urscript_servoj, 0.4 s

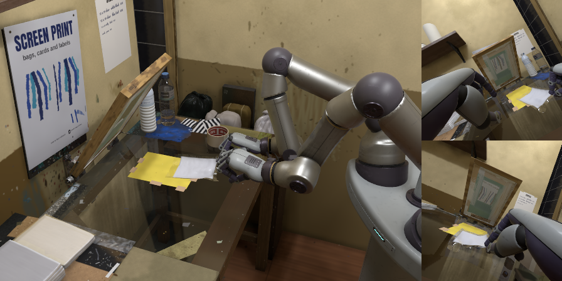R joints 7 55 139 16 -102 0, 516 -331 41, 70 -11 -70, 60 -44 67, 0, tips 13 43 138, 22 51 137, 6 33 82, -11 28 70. L joints -33 48 123 -1 -55 -8, 537 -114 145, 43 -47 -77, -67 40 -62, 14, tips 16 -26 136, 25 -76 138, 6 -37 99, -11 -31 88. Camera 734 866 895, -13 -83 -54, -99 16 0
servoj([0.1285, 0.9600, 2.4309, 0.2767, -1.7853, -0.0077]) # right
rq_move(255) # right
set_thumb([0.013, 0.043, 0.138]) # right
set_index([0.022, 0.051, 0.137]) # right
set_middle([0.006, 0.033, 0.082]) # right
set_ring([-0.011, 0.028, 0.070]) # right
servoj([-0.5743, 0.8377, 2.1511, -0.0188, -0.9650, -0.1457]) # left
rq_move(221) # left
set_thumb([0.016, -0.026, 0.136]) # left
set_index([0.025, -0.076, 0.138]) # left
set_middle([0.006, -0.037, 0.099]) # left
set_ring([-0.011, -0.031, 0.088]) # left

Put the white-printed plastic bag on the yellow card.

servoj([0.1235, 1.0135, 2.4279, 0.3121, -1.8414, 0.0147]) # right
set_thumb([0.018, 0.061, 0.132]) # right
set_index([0.022, 0.038, 0.131]) # right
set_middle([0.005, 0.032, 0.079]) # right
servoj([-0.5232, 0.7422, 2.2800, -0.0852, -0.9188, -0.1819]) # left
rq_move(224) # left
set_thumb([0.017, -0.027, 0.137]) # left
set_index([0.025, -0.075, 0.138]) # left
set_middle([0.005, -0.037, 0.099]) # left
set_ring([-0.011, -0.031, 0.089]) # left
